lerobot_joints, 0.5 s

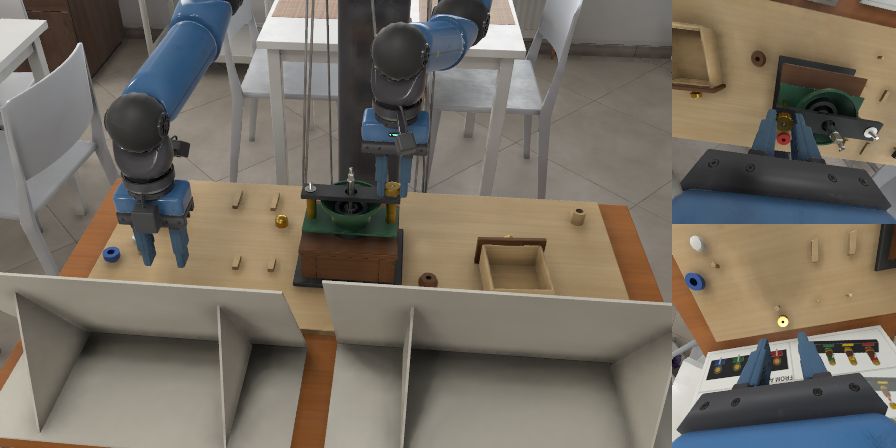R joints 5 43 44 0 -87 -5, 666 -267 124, 0 0 -100, 0 100 0, 39. L joints -19 21 89 0 -111 -162, 527 60 170, -1 0 -100, -2 -100 0, 24. Torso joints 800. Base. Camera 1393 53 787, -78 -7 -63, -9 100 0
{"right_j1.pos": 5.1, "right_j2.pos": 42.6, "right_j3.pos": 44.2, "right_j4.pos": 0.0, "right_j5.pos": -86.9, "right_j6.pos": -5.1, "right_grip.pos": 41, "left_j1.pos": -19.3, "left_j2.pos": 20.8, "left_j3.pos": 89.4, "left_j4.pos": -0.1, "left_j5.pos": -110.5, "left_j6.pos": -162.1, "left_grip.pos": 25, "t1.pos": 800.4, "forward.pos": 0.0, "left.pos": 0.0, "turn_left.pos": 0.0}

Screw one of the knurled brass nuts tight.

{"right_j1.pos": 5.1, "right_j2.pos": 42.7, "right_j3.pos": 44.1, "right_j4.pos": 0.0, "right_j5.pos": -86.9, "right_j6.pos": -5.1, "right_grip.pos": 41, "left_j1.pos": -19.4, "left_j2.pos": 20.8, "left_j3.pos": 89.4, "left_j4.pos": -0.1, "left_j5.pos": -110.5, "left_j6.pos": -165.9, "left_grip.pos": 41, "t1.pos": 800.4, "forward.pos": 0.0, "left.pos": 0.0, "turn_left.pos": 0.0}
